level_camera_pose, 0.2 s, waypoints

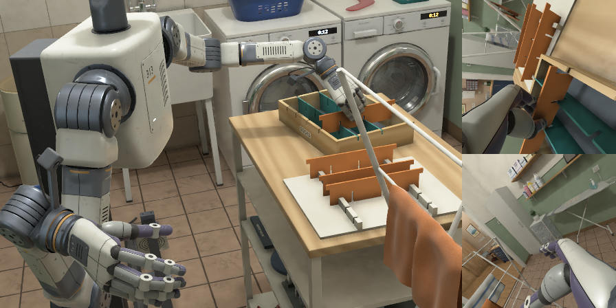R -123 502 735, 94 27 20, 22 -4 -97, 96, tips 15 -12 123, 21 106 124, 4 106 125, -13 107 122, -28 104 102. L 301 763 1760, 49 85 20, -19 -11 97, 0, tips 16 -40 124, 21 -55 125, 4 -52 125, -12 -49 122, -28 -51 109. Base. Camera 851, -3 44 90, 100 8 0
R469625434594527520522496403096t500500500i500500500m500500500r500500500l500500500 L575691690549585520481489597000t500500500i500500500m500500500r500500500l500500500 B500500500

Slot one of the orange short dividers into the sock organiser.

L575692690551584520480489597000t500488496i499507498m500502499r500502499
